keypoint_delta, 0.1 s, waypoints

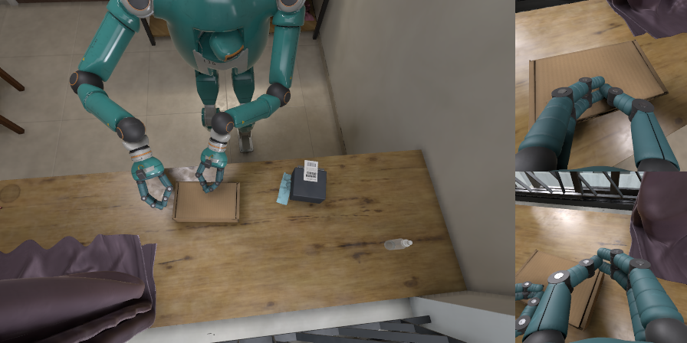R -258 809 174, 29 55 -78, -94 1 -34, 0, tips 0 -6 144, 12 3 146, -12 3 146. L -133 890 250, -25 65 -72, -95 0 33, 0, tips 0 6 144, 12 -3 146, -12 -3 146. Base. Camera 1354, 5 94 33, 100 -5 0

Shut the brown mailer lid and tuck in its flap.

R501501499504498502496498498t500500500i500500500m500500500 L500511501501500500501500500t500499500i500502500m500501500 B500500500
